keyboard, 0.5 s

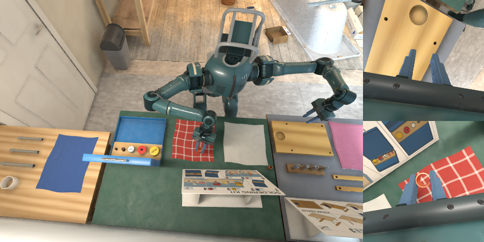R 86 945 301, -18 87 -46, -93 0 37, 24. L 690 908 466, -26 96 -5, -15 1 99, 30. Base. Camera 1899, -1 89 45, 100 1 0

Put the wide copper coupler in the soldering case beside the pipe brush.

R> a112 w16 e2 x6
